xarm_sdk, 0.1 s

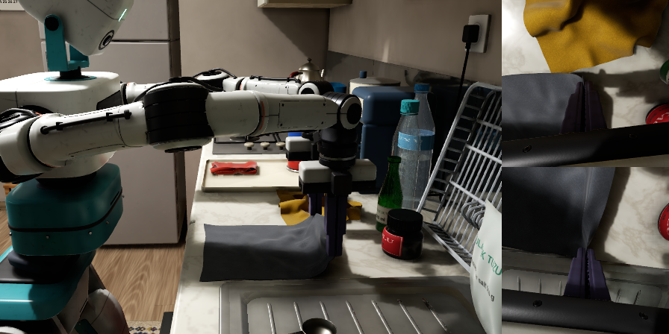R 586 -205 53, 3 0 -100, 100 1 3, 2. L 588 -9 51, 2 -9 -100, 100 1 2, 2. Base. Camera 389 -973 446, 5 96 -29, 100 -5 0
right.set_servo_cartesian([586.4, -204.6, 53.0, 178.5, -0.2, 90.5])
right.set_gripper_position(17)
left.set_servo_cartesian([588.0, -8.7, 51.0, 178.8, 4.9, 90.2])
left.set_gripper_position(17)
base.move(0.0, 0.0, 0.0)

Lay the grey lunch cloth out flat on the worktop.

right.set_servo_cartesian([576.0, -204.8, 66.1, 177.6, -0.2, 90.3])
right.set_gripper_position(12)
left.set_servo_cartesian([577.4, -8.8, 64.5, 177.6, 4.4, 90.1])
left.set_gripper_position(31)
base.move(0.0, -0.1, 0.0)
